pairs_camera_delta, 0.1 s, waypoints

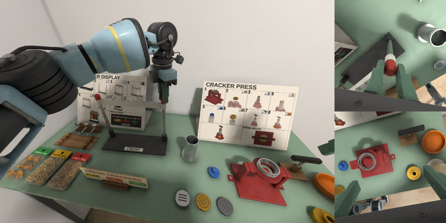R 409 89 253, 5 59 80, 99 10 -14, 110. L -15 -51 472, 1 81 58, 50 51 -71, 21. Base. Camera 492, 0 -81 -59

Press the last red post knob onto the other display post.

R: position x=+0 y=+0 z=+0 | L: position x=+0 y=+4 z=+3 rotation rx=+0.0 ry=+0.0 rz=+0.5 grip=-20 | base forward=+0 left=-1 turn_left=+0.0
